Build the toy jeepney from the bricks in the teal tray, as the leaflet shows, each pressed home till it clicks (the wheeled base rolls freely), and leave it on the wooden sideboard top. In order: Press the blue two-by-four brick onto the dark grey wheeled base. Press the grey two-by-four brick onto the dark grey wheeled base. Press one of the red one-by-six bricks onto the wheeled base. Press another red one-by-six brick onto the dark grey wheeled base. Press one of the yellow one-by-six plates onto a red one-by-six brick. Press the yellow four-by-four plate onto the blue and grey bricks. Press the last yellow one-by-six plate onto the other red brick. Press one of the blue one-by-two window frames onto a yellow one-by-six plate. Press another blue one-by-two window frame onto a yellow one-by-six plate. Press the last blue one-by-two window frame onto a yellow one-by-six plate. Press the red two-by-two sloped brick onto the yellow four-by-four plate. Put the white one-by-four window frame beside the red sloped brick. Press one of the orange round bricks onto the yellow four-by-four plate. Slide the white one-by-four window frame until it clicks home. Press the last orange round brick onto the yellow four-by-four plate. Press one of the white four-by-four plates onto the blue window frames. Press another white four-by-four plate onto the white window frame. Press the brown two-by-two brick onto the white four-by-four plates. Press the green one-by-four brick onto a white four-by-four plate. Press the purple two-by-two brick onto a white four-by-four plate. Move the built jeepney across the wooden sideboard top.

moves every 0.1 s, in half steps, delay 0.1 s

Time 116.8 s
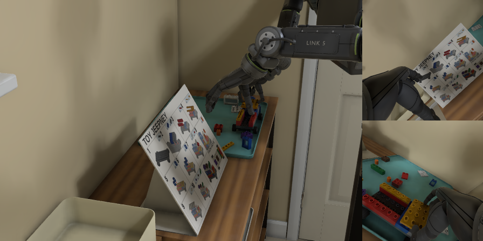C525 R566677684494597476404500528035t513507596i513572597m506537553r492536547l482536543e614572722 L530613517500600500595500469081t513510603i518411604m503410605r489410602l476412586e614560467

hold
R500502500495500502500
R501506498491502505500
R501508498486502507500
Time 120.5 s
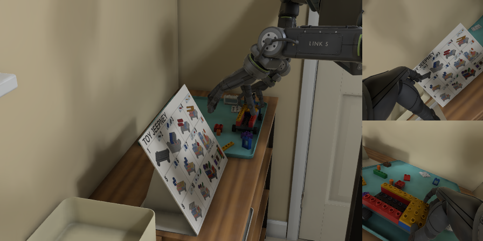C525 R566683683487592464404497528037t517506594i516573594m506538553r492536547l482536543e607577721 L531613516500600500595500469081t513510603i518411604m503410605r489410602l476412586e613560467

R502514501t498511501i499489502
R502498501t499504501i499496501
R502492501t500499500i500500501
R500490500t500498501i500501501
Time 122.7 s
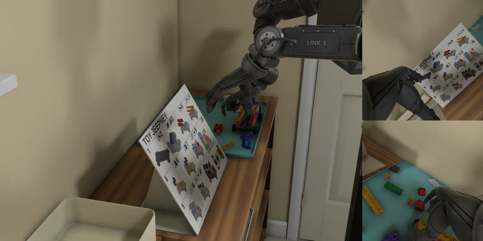C525 R547679653493599486409499541041t513503598i513576599m505537562r492534555l482533550e583593710 L530613517500600500595500469081t513510603i518411604m503410605r489410602l476412586e614560467

R502502501
hold
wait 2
B500501499
B502509492
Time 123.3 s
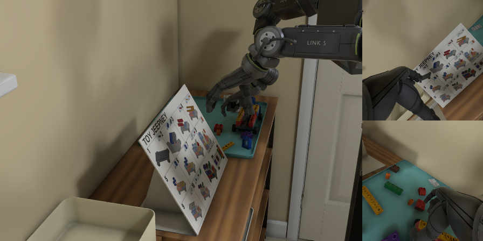C525 R547679653493599486409499541041t513503598i513576599m505537562r492534555l482533550e583593710 L530613517500600500595500469081t513510603i518411604m503410605r489410602l476412586e614560467

B507523479
R502498496 B511537466
B514545458
B515547457
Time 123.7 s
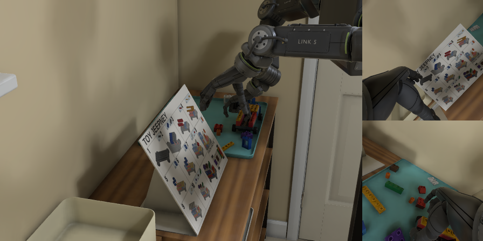C525 R549679650492599486411499546041t513503598i513576599m505537562r492534555l482533550e588593704 L525612516500600499593500464081t513510603i518411604m503410605r489410602l476412586e605560460

B513543461
B509531471
B504515486
hold
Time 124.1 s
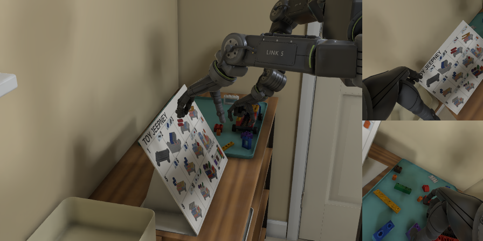C525 R552679640491599488417499555041t513503598i513576599m505537562r492534555l482533550e597593692 L512613508500600501588500453081t513510603i518411604m503410605r489410602l476412586e586560447

hold
hold
hold
hold
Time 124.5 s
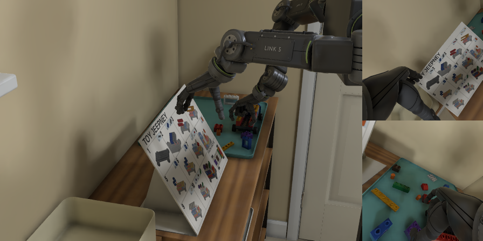C525 R553679642491599487417499556041t513503598i513576599m505537562r492534555l482533550e598593691 L512612511500600500588500453081t513510603i518411604m503410605r489410602l476412586e585560446

hold
hold
hold
hold
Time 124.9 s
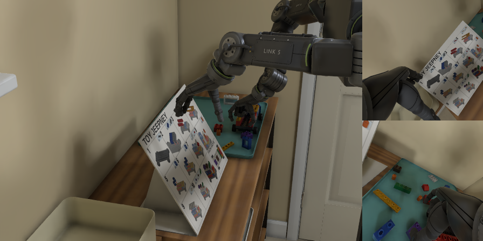C525 R552679640491599488417499556041t513503598i513576599m505537562r492534555l482533550e598593691 L512613509500600500588500453081t513510603i518411604m503410605r489410602l476412586e586560446

hold
hold
R495486491503500499500t500501498i500498498
R486476483503502497500t500506494i500493493
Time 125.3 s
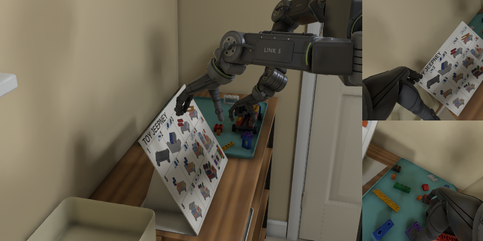C525 R552679641491599488417499556041t513503598i513576599m505537562r492534555l482533550e598593691 L512613510500600500588500453081t513510603i518411604m503410605r489410602l476412586e585560446

R468476461507506494500t501512493i501488493
R452486436509508491500t501511495i501489496e395508447
R442506425511508490500t501510498i501491499e333478407
R438520429516508490500t500504499e322460384
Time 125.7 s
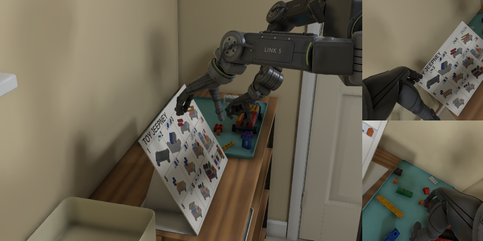C525 R548676635494599491419500558025t514513592i514564592m505537562r492534555l482533550e590594687 L512612510500600500588500453081t513510603i518411604m503410605r489410602l476412586e586560446

R447536449515506492500i500497500e370482391
R464552463511506494500e430518419
R483558479506504496500t500501500i500499500e470536446
R495552491t500501500e487534465
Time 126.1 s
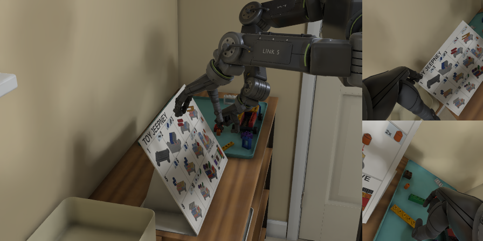C525 R538682624499600499421500562018t514517591i514559592m505537562r492534555l482533550e565592670 L511613509500600500588500453081t513510603i518411604m503410605r489410602l476412586e586560446

R500534500t500503499i501495498m500500499l501500499
R500518500t500502500i500499500m501500500l501500500
Ri500501500m500500501
Rm500500501
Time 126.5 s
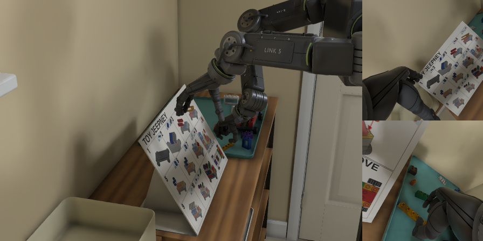C525 R537689623500600500422500562014t514520590i515556591m505537562r492534555l482533550e564596665 L512613510500600500588500453081t513510603i518411604m503410605r489410602l476412586e586560446

hold
hold
hold
R503516503
R503534503
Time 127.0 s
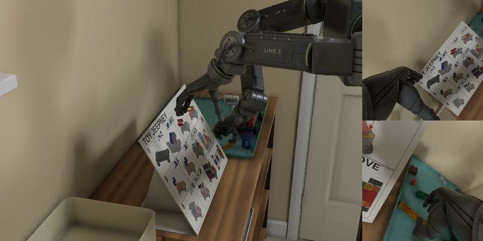C525 R537689623500600500422500562015t514520591i514558591m505537563r492534555l483533550e564597665 L512613509500600500588500453081t513510603i518411604m503410605r489410602l476412586e586560446

R503542503
R504538502
R503524503
R502510501
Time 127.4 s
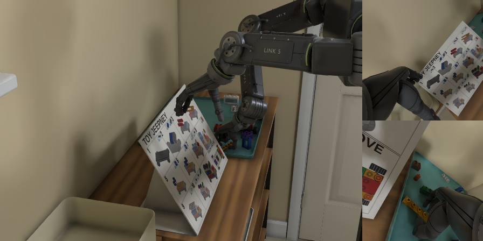C525 R537697623500600500422500562015t514520591i514558591m505537563r492534555l483533550e564601663 L512613509500600500588500453081t513510603i518411604m503410605r489410602l476412586e586560446

hold
Rt501500500
hold
Rt501503500i500498501
Rt500505500i500496501
Ri500495501
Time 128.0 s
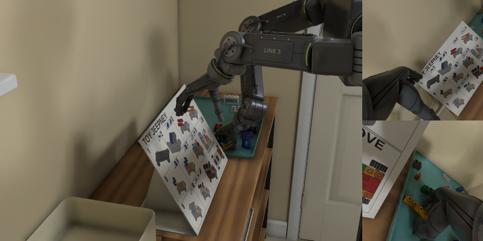C525 R537697623500600500422500562013t514522591i514557591m505537563r492534555l483533550e565601663 L512613509500600500588500453081t513510603i518411604m503410605r489410602l476412586e586560446

Rt500503500i500495500
Ri500495500
Rt500501500i500495500
Ri500499500
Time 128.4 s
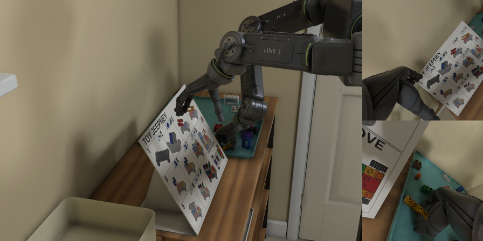C525 R537697623500600500422500562006t514525591i515552591m505537563r492534555l483533550e565601663 L512613509500600500588500453081t513510603i518411604m503410605r489410602l476412586e586560446

Rt500500499i500499499m500500499
Rt501503498i501497498m500500497r500500498l500500498
Ri501496498
Rt501505499i501495499m500500497r500500497
Rt500504499m500500497l501500498
Rr500500498
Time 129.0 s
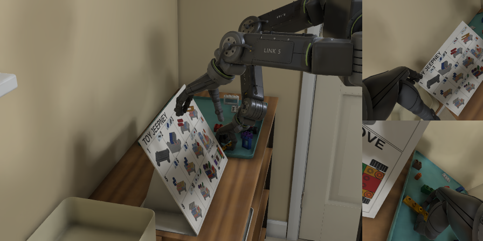C525 R537697623500600500422500562005t515526590i516550591m505537559r492534553l482533548e565602663 L512613509500600500588500453081t513510603i518411604m503410605r489410602l476412586e586560446

Rt500505498m500500497r500500498l501500498
R502498501r500500498l500500498
R502480501e494484504
R505456504m500500498r500500498l500500498e495470515
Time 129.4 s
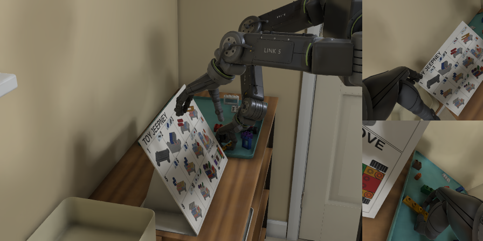C525 R537697623500600500422500562005t515526590i515550592m505537556r492534551l483533546e565601663 L512613509500600500588500453081t513510603i518411604m503410605r489410602l476412586e586560446

R509424513499496502500e503448537
R520404529499492502500e519434559
R539404553497486501500i501495497m500501498r500501499l500501499e546428585
R555420576497480501500e591444608
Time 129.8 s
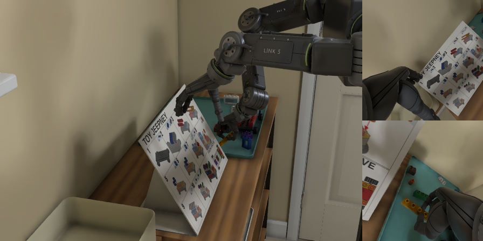C525 R538686625499600500420500560005t514526590i515550592m505537554r492533549l483533544e565594668 L512613509500600500588500453081t513510603i518411604m503410605r489410602l476412586e586560446

R569448594495474502500e642466621
R577470604494472504500e676474615
R581490610494470504500r499501499l500501499e693472596
R581500610494470504500e688462570
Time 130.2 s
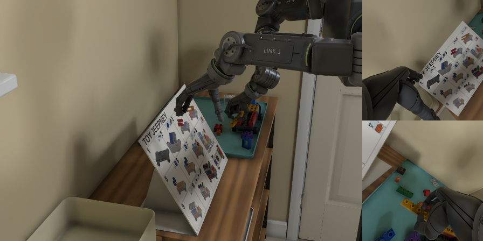C525 R549675640499600497413500549005t514526590i516550591m505538552r492534548l482534543e587586688 L512613509500600500588500453081t513510603i518411604m503410605r489410602l476412586e586560446

R576510603494472504500e661460542
R566516590497476503500
R547526566497482501500
R527532537
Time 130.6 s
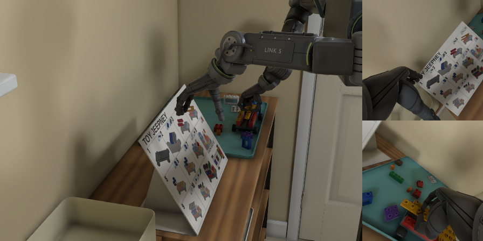C525 R562676658497600493406500533005t514526590i516550591m505538552r491535547l482535543e616579697 L512612510500600500588500453081t513510603i518411604m503410605r489410602l476412586e586560446

R512524517
R506512505
R504502502500500500500
hold
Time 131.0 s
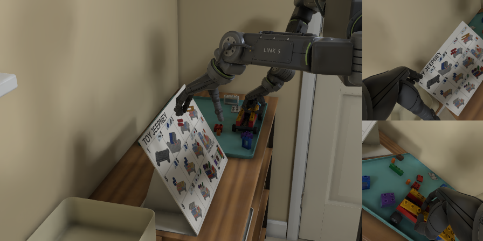C525 R566680663498600492404500529005t514526590i516550591m505538552r491535547l482535543e618579698 L512613510500600500588500453081t513510603i518411604m503410605r489410602l476412586e585560446

hold
hold
hold
hold
R499498497t501504498r500501500
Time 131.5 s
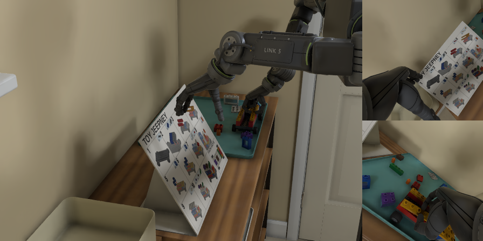C525 R566680663498600492404500528005t514526590i516550591m505538552r491535547l482535543e618579698 L512613510500600500588500453081t513510603i518411604m503410605r489410602l476412586e585560446

hold
hold
hold
R502502501495500497500
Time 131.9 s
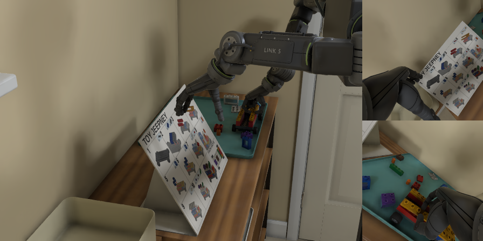C525 R566680663498600492404500528005t515526590i516550591m505538552r491536547l482535543e618579698 L512613510500600500588500453081t513510603i518411604m503410605r489410602l476412586e585560446

R500504500488502492500
R500504500482502487500
R500504500478504485500
R500504500479502488500
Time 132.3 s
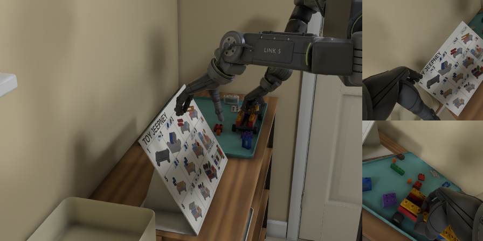C525 R566681662503599484405507529005t515526590i516550591m505538552r491536547l482535543e619578698 L512613510500600500588500453081t513510603i518411604m503410605r489410602l476412586e585560446

R500502500485502491500
R500504500
R502504501496500498500
R503504499498500499500
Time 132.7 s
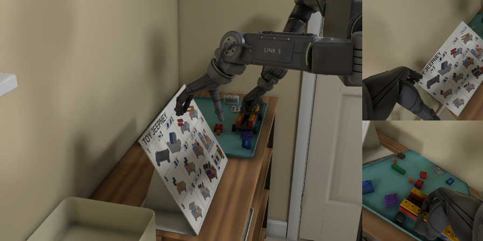C525 R565682662508597475406515529005t515526590i516550591m505538552r491536547l482535543e619578698 L512613510500600500588500453081t513510603i518411604m503410605r489410602l476412586e585560446

hold
hold
hold
hold
R502500501
